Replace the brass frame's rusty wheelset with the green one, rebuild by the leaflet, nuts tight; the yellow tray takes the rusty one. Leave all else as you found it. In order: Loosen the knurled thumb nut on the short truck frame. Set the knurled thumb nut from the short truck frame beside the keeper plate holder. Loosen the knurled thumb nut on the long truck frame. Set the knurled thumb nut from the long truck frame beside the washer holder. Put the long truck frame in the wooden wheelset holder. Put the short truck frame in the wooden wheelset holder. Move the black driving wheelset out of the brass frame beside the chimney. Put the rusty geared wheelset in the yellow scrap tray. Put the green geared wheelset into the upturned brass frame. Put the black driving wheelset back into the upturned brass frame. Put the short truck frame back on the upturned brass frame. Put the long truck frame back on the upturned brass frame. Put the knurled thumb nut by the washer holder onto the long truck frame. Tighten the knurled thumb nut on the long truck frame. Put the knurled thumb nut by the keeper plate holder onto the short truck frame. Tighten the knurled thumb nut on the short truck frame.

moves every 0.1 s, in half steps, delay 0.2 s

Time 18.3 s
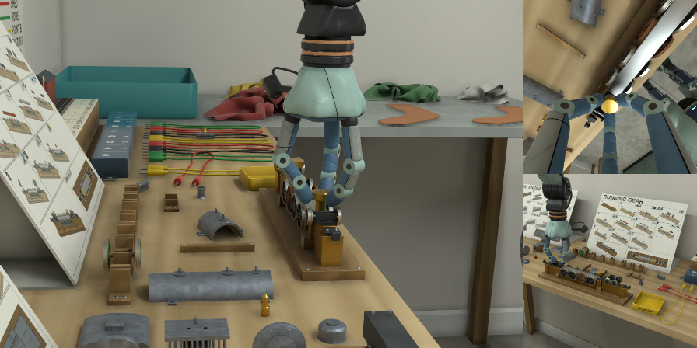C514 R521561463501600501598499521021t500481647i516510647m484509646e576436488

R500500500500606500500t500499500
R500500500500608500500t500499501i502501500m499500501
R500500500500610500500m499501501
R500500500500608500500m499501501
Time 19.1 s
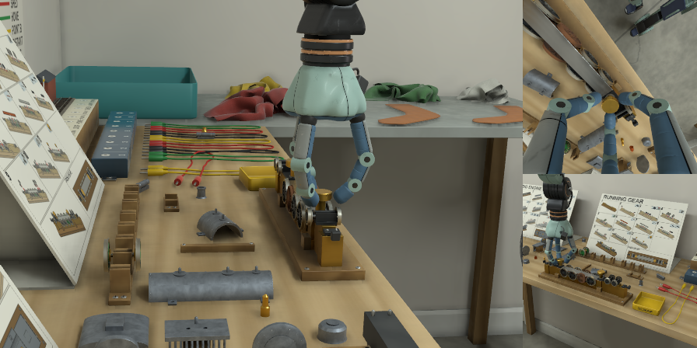C514 R521561463500600500528500404029t500477647i520512647m481512646e576436489

R500502500500610500500
R500500500500608500500
R500500500500608500500
R500500500500612500500
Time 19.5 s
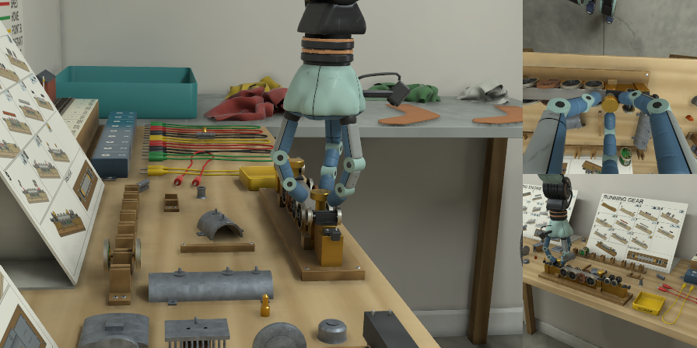C514 R521561463500600500449500414030t500477647i520512647m480512646e576436489

R500500500500610500500
R500500500500610500500
R500500500500610500500
R500500500500610500500
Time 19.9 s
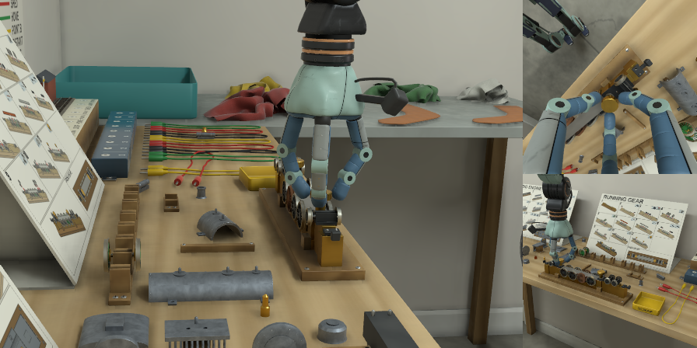C514 R521561463500600500402500480030t500477647i520512647m480512646e576436489

R500500500500608500500
R500500500500608500500
R500500500500610500500
R500500500500610500500
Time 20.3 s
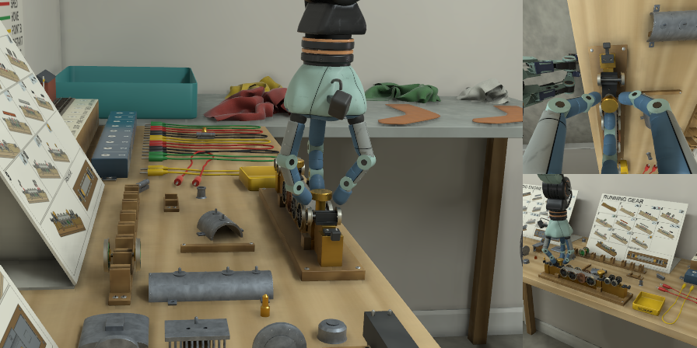C514 R521561463500600500419500559030t500477647i520512647m480512646e576436489

R500500500502610501500
R500500500502610501500
R500502500499610502500
R500502500499610502500
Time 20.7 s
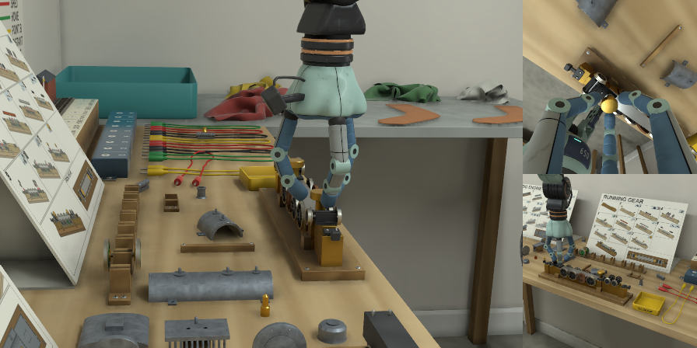C514 R521561463500600501489499599030t500477647i520512647m480512646e576436488

R500500500500612500500
R500500500500602500500
R500500500500562500500
hold
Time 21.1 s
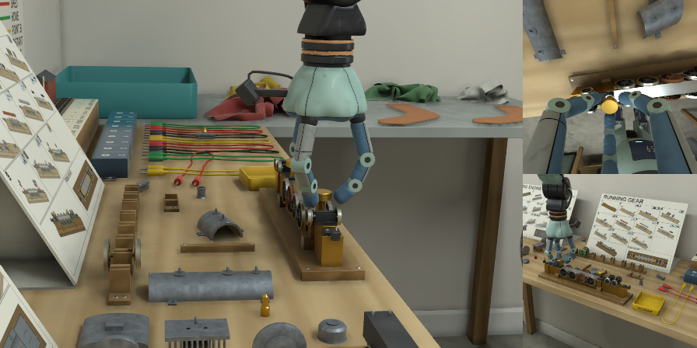C514 R521561463500600501567499575030t500477647i520512647m480512646e576436488

R500500500500504500500
hold
hold
R500500500500498500500t500505500i496497500m504498500
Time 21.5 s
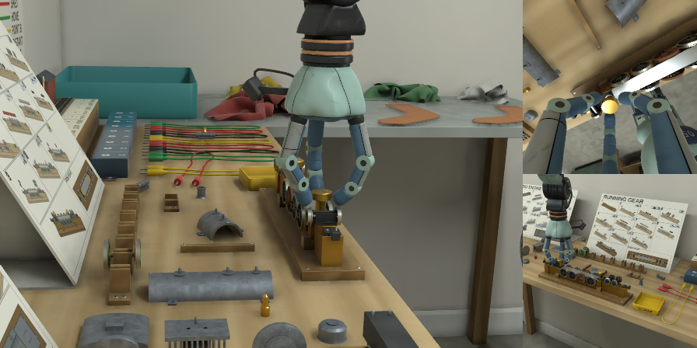C514 R521561463500600500579499561030t500477647i520512647m480512646e576436488

R500500500500496500500
R500500500500496500500t500505500m504498500
R500500500500488500500t500505500i496497500m504498500
R500500500500450500500t500501500i499500500m501500500
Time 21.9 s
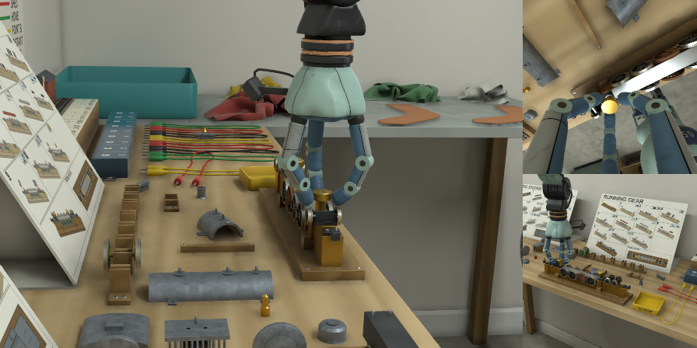C514 R521561463500600500578499562023t500481647i517510647m482510647e576436488

R500500500500412500500t500504498i494497497m506497497
R500500500500394500500t500508496i489494494m511494494
R500500500500390500500t500511494i487491492m514492492
R502500501500390500500m514493493
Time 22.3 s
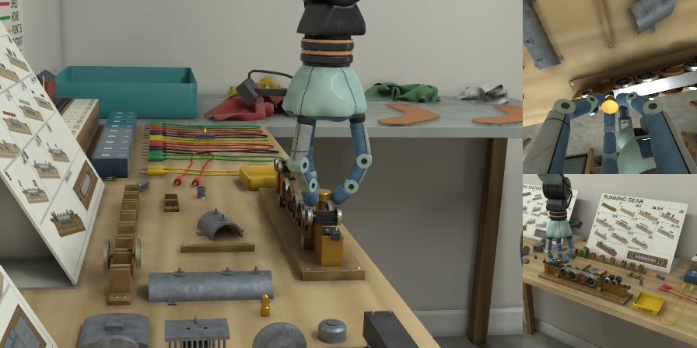C514 R521561463500600501542499591021t500482647i515510647m483509647e576436488

R502500501500390500500t500510495
R500498500500390500500m513494494
R500498500498390499500
R500498500498392499500
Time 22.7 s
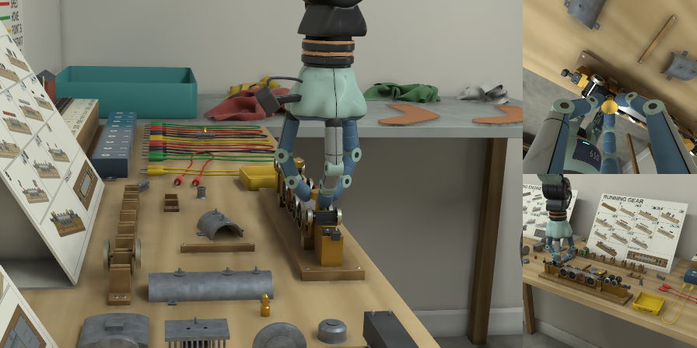C514 R521561463500600501461499592019t500482646i515509646m484508646e576436488

R500498500500390500500
R500498500500388500500
R500498500500388500500
R500498500500390500500
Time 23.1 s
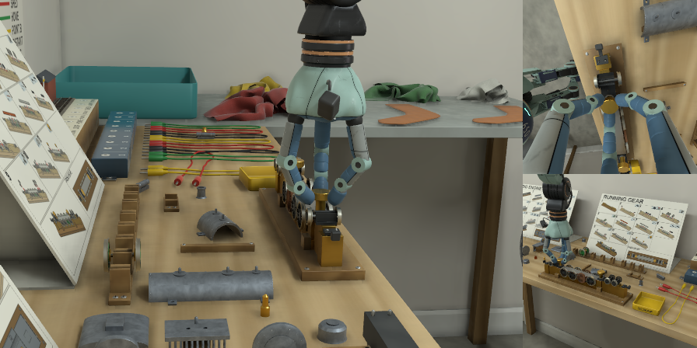C514 R521561463500600500406500533019t500482646i515509646m484509646e576436489

R500498500500388500500
R500498500500388500500
R500498500500390500500
R500498500500392500500
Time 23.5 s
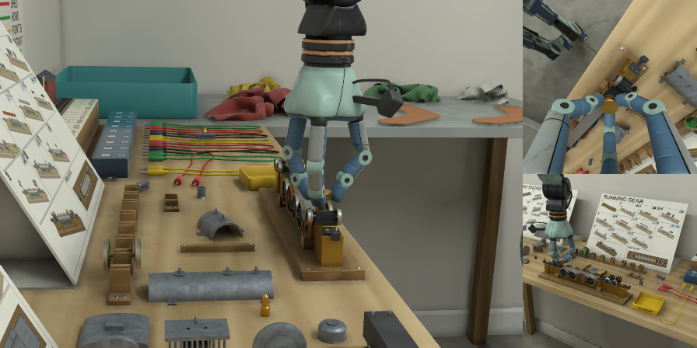C514 R521561463500600500412500452019t500482646i515509646m484509646e576436489

R500498500500392500500i489491494
R500498500500390500500
R500498500500388500500
R500498500500388500500
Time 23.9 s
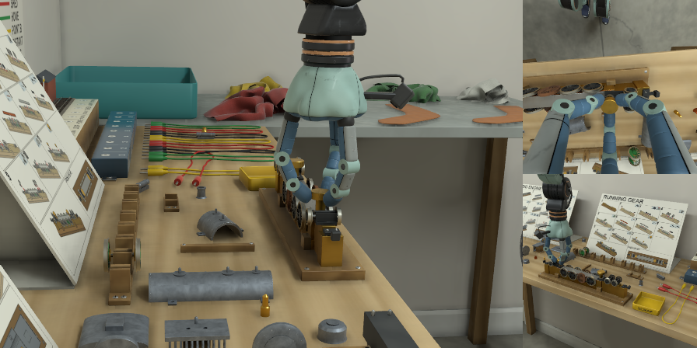C514 R521561463500600500475500403019t500482646i515509646m484509646e576436489

R500498500500388500500
R500498500502388501500
R500498500502390501500
R500498500500390500500
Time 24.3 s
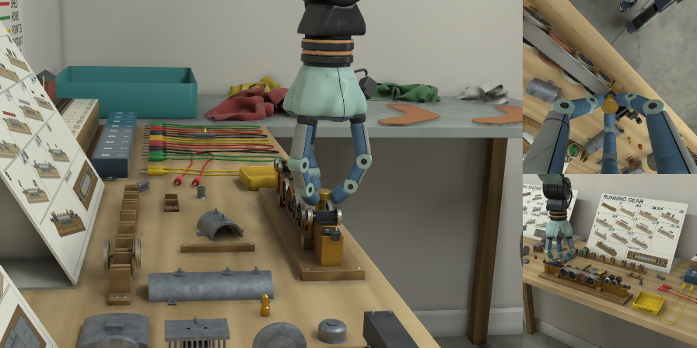C514 R521561463501600500556500417019t500482646i515508646m485509646e576436489

R500498500500390500500
R500498500500390500500
R500498500500396500500
R500498500500436500500
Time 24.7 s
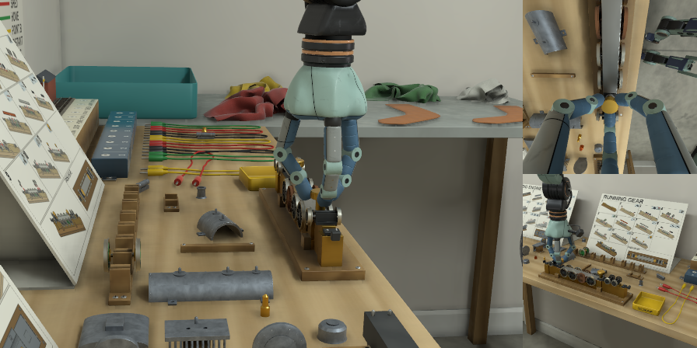C514 R521561463500600501599500485019t500482646i515508646m485509646e576436488

R500498500500478500500
hold
hold
hold
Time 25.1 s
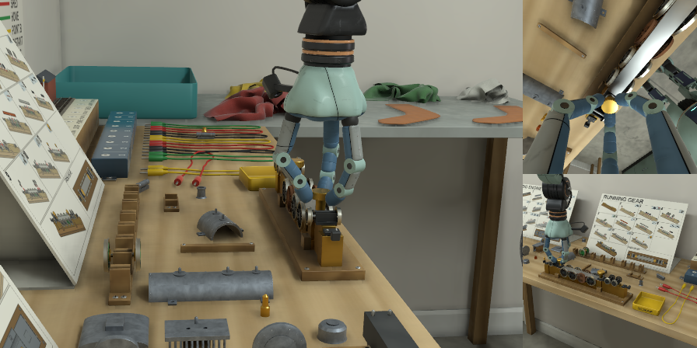C514 R521561463500600501597500524019t500482646i515508646m485509646e576436488

hold
R501498498
R501496498
hold
Ri487492493
hold
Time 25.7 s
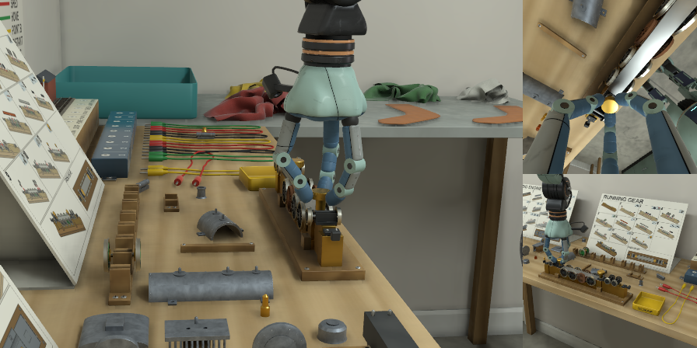C514 R521561463500600501597500524019t500482646i516508646m485509646e576436488

hold
Rt500505498i493496497m506497497
R501498498500502500500t500499500i500499500m501500500
R501498498500504500500t500498500i502501500m498501500
R500498500500512500500t500496500i503502500m496502500
R500498500500550500500
R502500501500588500500t500498500
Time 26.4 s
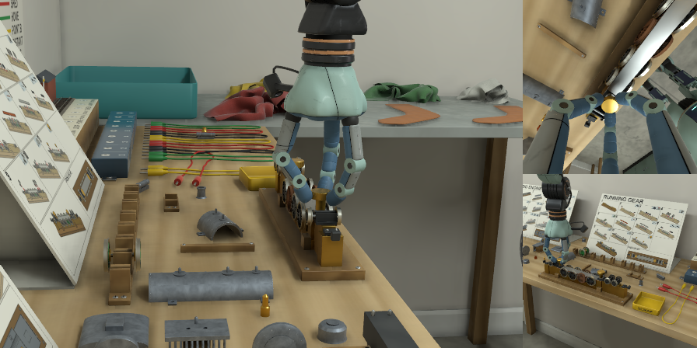C514 R521561463500600501598500521023t500480646i518509647m484510646e576436488

R502500501500606500500i501501500
R500500500500608500500t500499500i501501500m499500500
R500500500500608500500i501501500
R500502500500610500500m499500500
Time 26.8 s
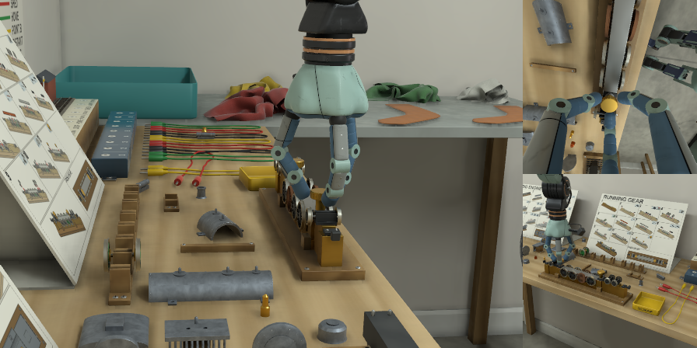C514 R521560463500600500591500458028t500478646i520510647m481511646e576436489

R500502500500610500500
R500500500500612500500i500501500
R500500500500610500500
R500500500500608500500
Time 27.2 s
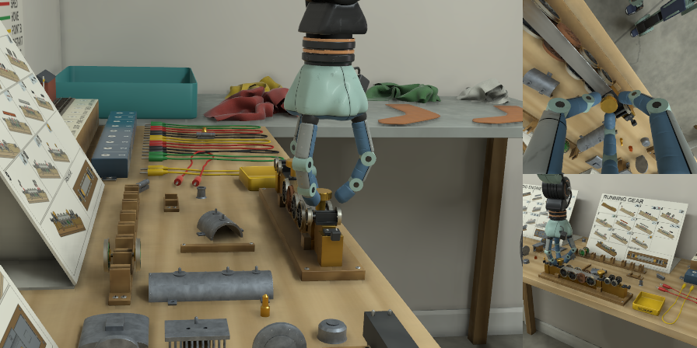C514 R521561463500600500529500404030t500477646i520511647m480511646e576436489

R500500500500608500500
R500500500500610500500
R500500500500608500500
R500500500500610500500
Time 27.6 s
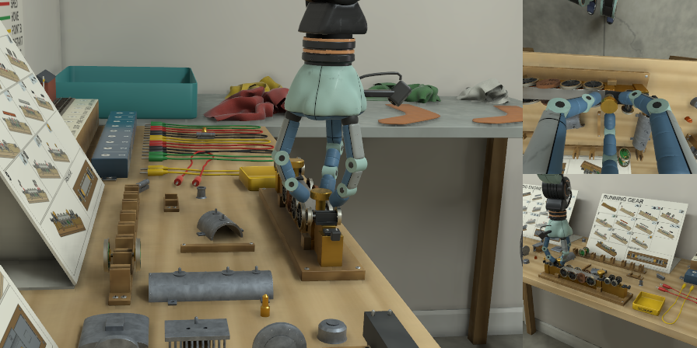C514 R521561463500600500449500414030t500477646i520512647m480511646e576436489

R500500500500612500500
R500500500500610500500
R500500500500610500500
R500500500500610500500
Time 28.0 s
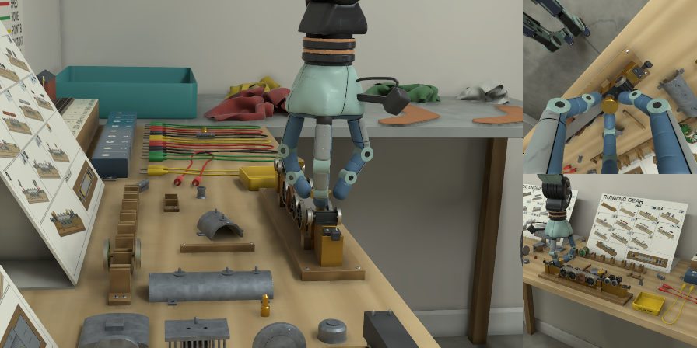C514 R521561463500600500402500480030t500477646i520512647m480511646e576436489

R500500500499608502500
R500500500499610502500
R500500500500610500500
R500500500500610500500
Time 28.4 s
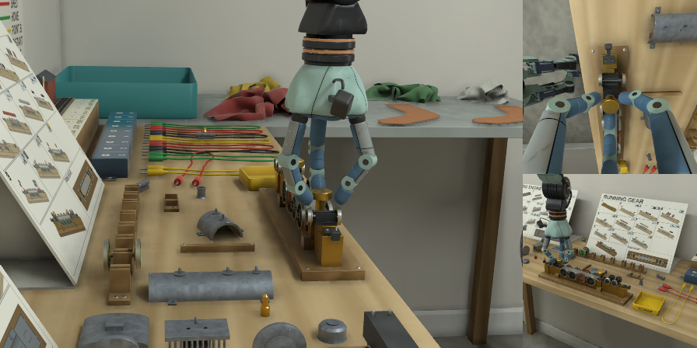C514 R521561463500600500419500558030t500477646i520512647m480511646e576436489

R500500500500612500500
R500500500500608500500
R500500500500610500500
R500500500500610500500
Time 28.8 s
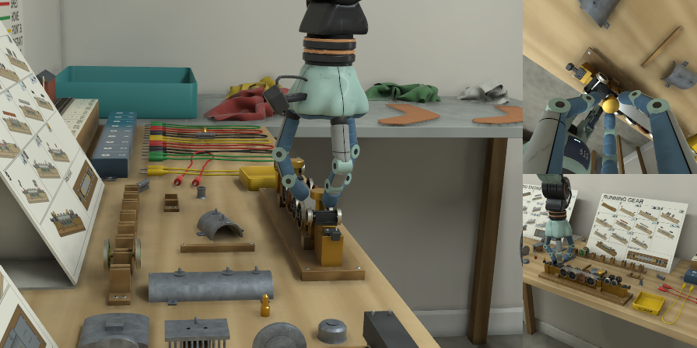C514 R521561463500600500489500599030t500477646i520512647m480511646e576436489

R500500500500610500500
R500500500502604501500
R500500500502566501500
hold
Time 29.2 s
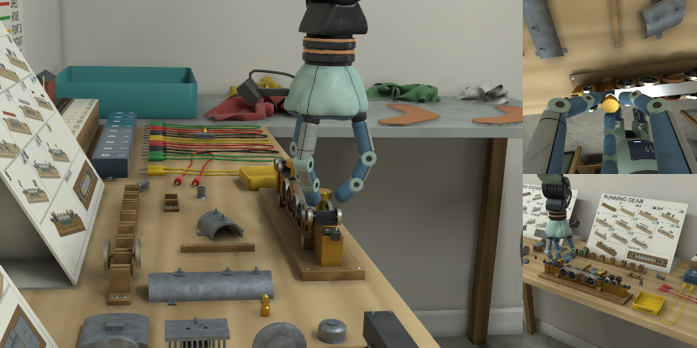C514 R521561463500600500565500576030t500477646i520512647m480511646e576436488

hold
R500500500500500500500
hold
Rt500505500i495497499m504498500
hold
R500500500500498500500i495497500
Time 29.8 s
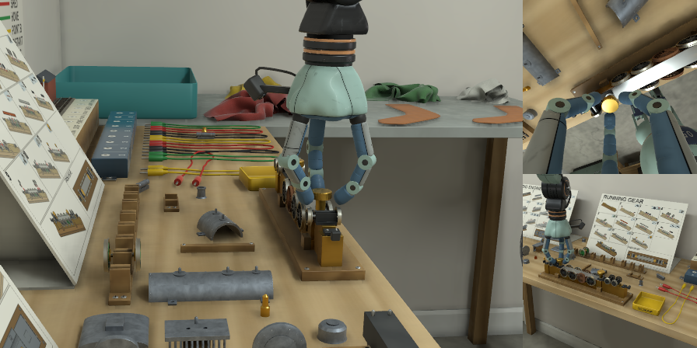C514 R521561463500600501578500562030t500477646i520512647m480511646e576436488

R500500500500496500500t500505500i501500500m504498500
R500500500500488500500t500499500i501500500m504498500
R500502500498450499500t500499500m501499500
R500502500498410499500t500504498i494496498m504498498
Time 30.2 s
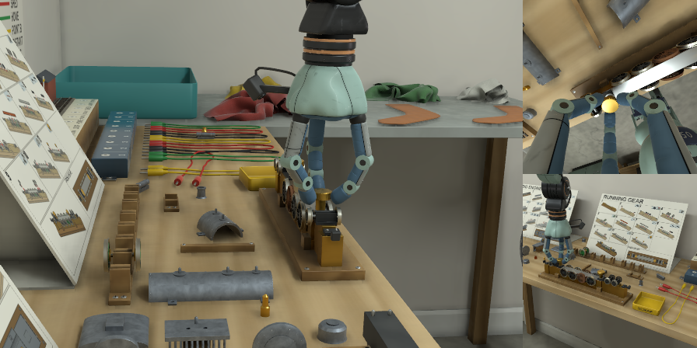C514 R521561463500600501577500564022t500481647i517510647m484509647e576436488

R499500502500394500500t500509497i489494496m508496496
R499500502500390500500t500511496i486492494m512494494
R499500502500388500500t500510496i486491493m514494493
R499498502500388500500t500510495i486490492m515495492
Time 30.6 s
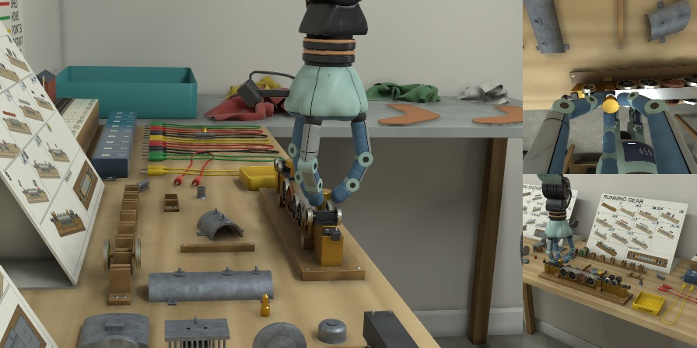C514 R521561463500600500522500598020t500482646i516510647m484507647e576436489

R500498500501388498500
R498498499501388498500
R497498501500390500500m515496493
R499498502498390499500
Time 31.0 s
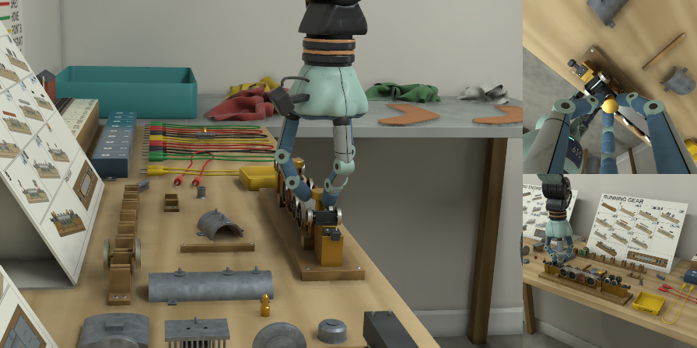C514 R521561463500600501442500581019t500483646i515510647m484507646e576436488

R498498499498388499500
R498498499500390500500
R500498500500390500500
R498498499500388500500
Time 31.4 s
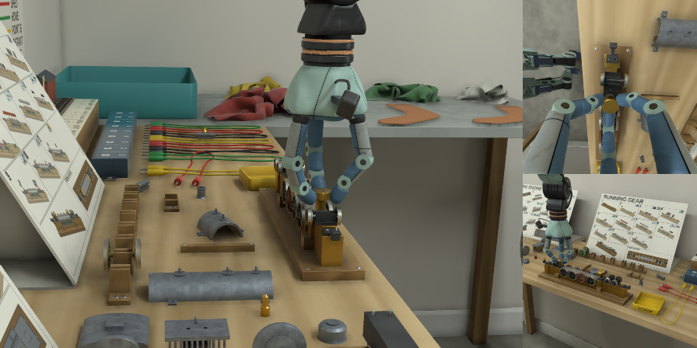C514 R521561463501600500401501512019t500483646i515510646m484507646e576436489

R498498499500390500500i487490493m516497493
R500498500500390500500
R501498498500390500500
R501498498500390500500
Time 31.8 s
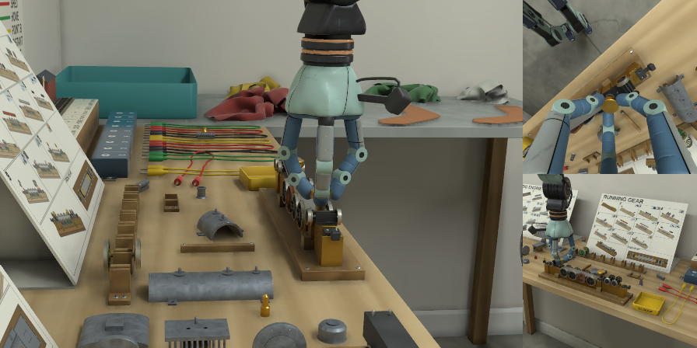C514 R521561463500600500425501434019t500483646i516510646m484507646e576436489

R501498498500388500500
R501498498500390500500
R501498498500392500500
R500498500500390500500
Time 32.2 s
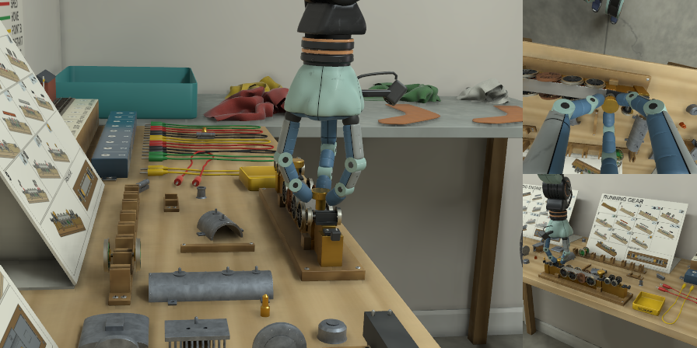C514 R521561463500600500499500400019t500483646i516510647m484507646e576436489

R502498501500390500500
R503498499500392500500
R502498501500390500500
R502498501500388500500
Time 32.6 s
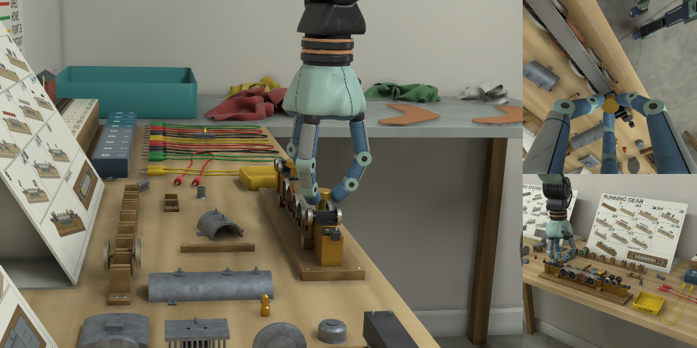C514 R521561463500600500573500431019t500483646i516510647m484507646e576436489

R502498501500388500500
R502498501500396500500
R502498501500438500500
hold
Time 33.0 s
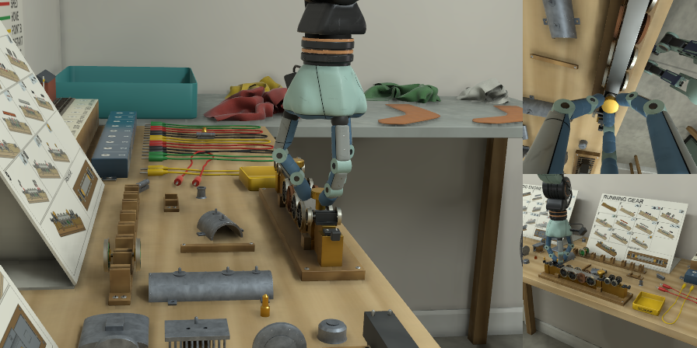C514 R521561463500600500600500507019t500483646i516510647m484507646e576436489

Rt499510496i486490492m516498493
R499498502500500500500
hold
Rt499507497i489493495m512497495
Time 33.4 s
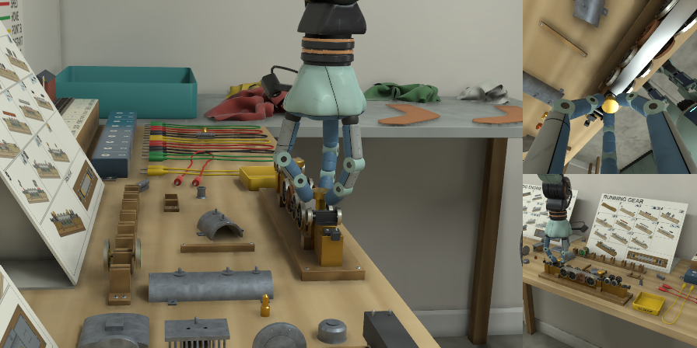C514 R521561463500600500597500525019t500483646i516510647m484508646e576436489

Rt500502499i496497498m504499498
R502498501500502500500t500499500i501500500m499500500
R502498501500504500500t500497500i503501500m497502500
R500500500500514500500t500496500i504502500m497502500
R499500502500550500500
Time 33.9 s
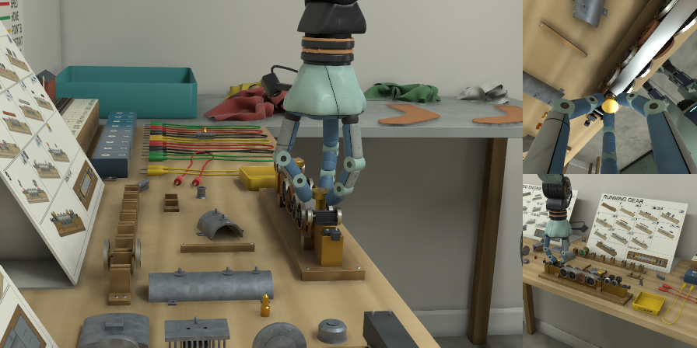C514 R521560463500600500597500524023t500481647i518511647m482508647e576436489

R500500500500588500500m498502500
R500500500500606500500t500499500
R500502500502608501500t500499500
R500502500502610501500m500501500
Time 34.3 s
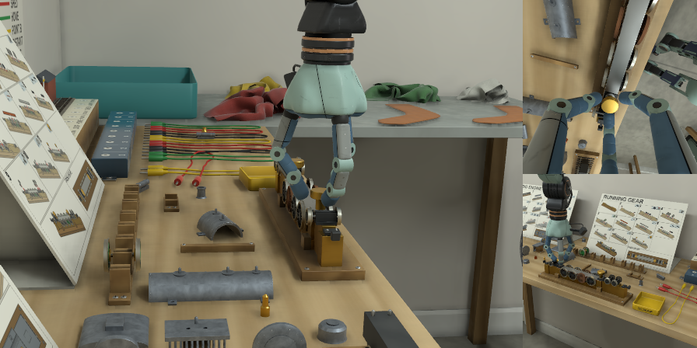C514 R521560463500600500595500469029t500478647i520512647m480510647e576436489

R500502500500610500500
R500500500500610500500m500501500
R500500500500610500500
R500500500500610500500
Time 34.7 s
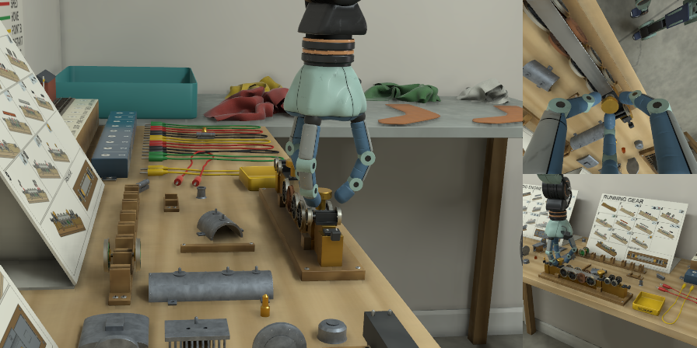C514 R521561463500600501540501408030t500477647i521512647m480511647e576436488

R500500500500610500500
R500500500500610500500
R500500500500612500500
R500500500500612500500
